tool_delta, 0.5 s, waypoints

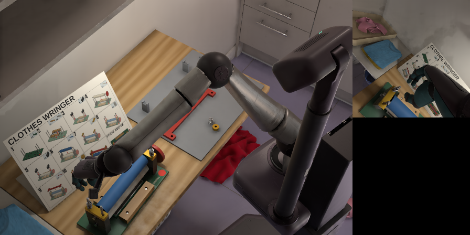R -261 1316 783, 1 100 3, -93 0 37, 24, tips 15 28 124, 24 67 125, 6 67 125, -10 40 65, -21 39 59. Base. Camera 1534, 0 78 63, 100 0 0

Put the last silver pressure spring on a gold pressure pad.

R383454465501500501500t500500500i500501500m500500500r500500501l500500500 B499500500
